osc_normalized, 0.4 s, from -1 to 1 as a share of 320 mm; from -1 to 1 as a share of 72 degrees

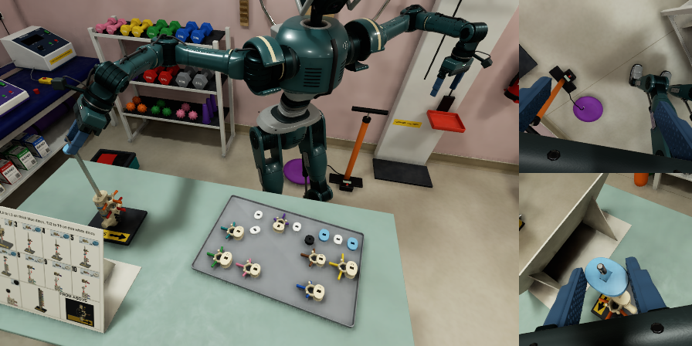R 82 -798 363, 2 -71 -71, -100 -3 0, 43. L 293 470 313, 1 0 -100, 0 -100 0, 110. Base. Camera 820 -665 840, -61 36 -70, 49 87 2

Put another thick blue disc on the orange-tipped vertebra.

[0.001, -0.003, -0.238, 0.000, 0.000, 0.000, 0.30, 0.000, 0.000, 0.000, 0.000, 0.000, 0.000, -1.00, 0.000, 0.000, 0.000]
